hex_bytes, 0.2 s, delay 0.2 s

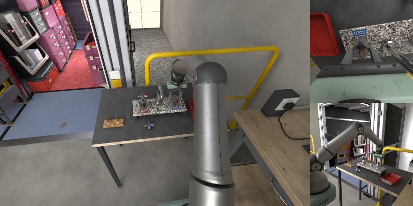R 127 624 691, 0 100 1, -100 0 -8, 50. Base. Head -8 44. Camera 737, 0 70 72, 100 0 0

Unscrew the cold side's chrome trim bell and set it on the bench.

80080080080680625AA2E800800800800800
